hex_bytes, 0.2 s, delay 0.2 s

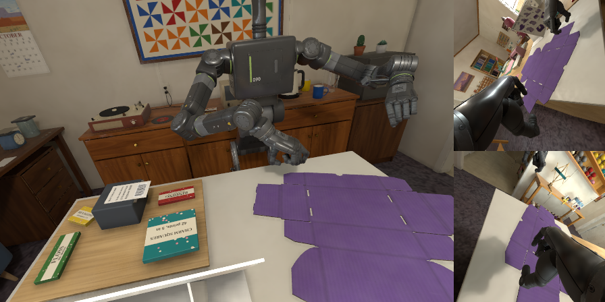R 163 398 571, 10 99 -2, 96 -10 -25, 29, tips 16 17 107, 16 77 107, 7 44 74, -10 40 66, -21 39 59. L 516 321 629, 7 93 -36, 66 23 72, 29, tips 16 -16 107, 16 -78 107, 6 -44 74, -10 -40 66, -22 -39 60. Base. Camera 458, -5 49 87, 99 10 0

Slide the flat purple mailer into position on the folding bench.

8047F5811800800800B038008008008008008008008008008008008008008008007B57788EF89C7AD9A2B03800800800800800800800800800800800800800800800800800800
